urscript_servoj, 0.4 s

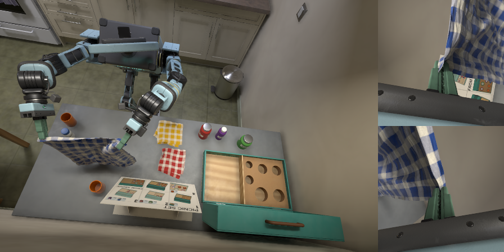R joints 150 16 -64 46 -111 68 -68, 792 -162 399, 84 25 -49, 51 -1 86, 3. L joints 151 14 -70 36 -88 61 -83, 797 126 400, 75 -49 -44, -50 1 -86, 2. Torso joints 226. Base. Camera 1021 317 1111, -44 9 -90, -8 99 13
servoj([2.6133, 0.2842, -1.1214, 0.8001, -1.9445, 1.1925, -1.1825]) # right
rq_move(249) # right
servoj([2.6435, 0.2466, -1.2198, 0.6326, -1.5329, 1.0563, -1.4456]) # left
rq_move(250) # left
set_torso([0.226])
set_base([0.000, 0.000, 0.0000])

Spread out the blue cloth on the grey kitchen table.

servoj([2.5752, 0.2834, -1.1259, 0.7814, -1.9714, 1.0924, -1.2092]) # right
rq_move(243) # right
servoj([2.6109, 0.2322, -1.2261, 0.6156, -1.5604, 0.9667, -1.4789]) # left
rq_move(254) # left
